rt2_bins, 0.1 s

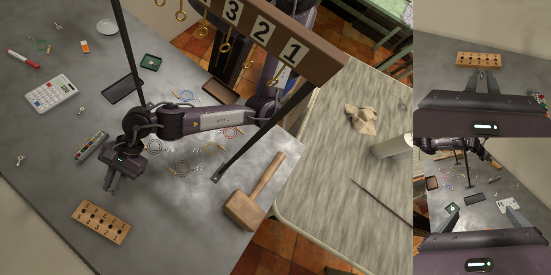R 410 -341 271, 32 74 -59, 94 -32 11, 110. L 708 194 88, 74 20 -64, 25 -97 -1, 21. Base. Camera 645 370 669, -37 -15 -92, -67 72 15

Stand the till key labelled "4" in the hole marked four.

0 128 128 128 128 128 128 0 136 126 127 127 130 127 255 128 128 128
